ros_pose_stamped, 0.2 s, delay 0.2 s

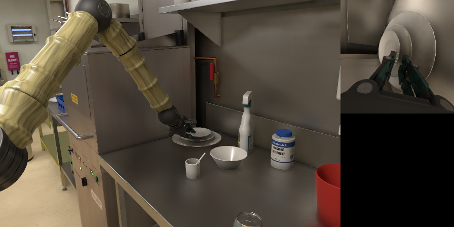R 849 -586 966, 73 -29 -62, -57 23 -79, 18. Camera -425 -712 1425, 95 16 -27, 15 -99 -4
pose: {position: {x: 0.8494, y: -0.5863, z: 0.9657}, orientation: {x: -0.502, y: 0.746, z: -0.362, w: 0.246}}
gripper: {position: 0.0180}

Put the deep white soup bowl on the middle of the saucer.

pose: {position: {x: 0.8427, y: -0.5856, z: 0.9717}, orientation: {x: -0.487, y: 0.761, z: -0.359, w: 0.235}}
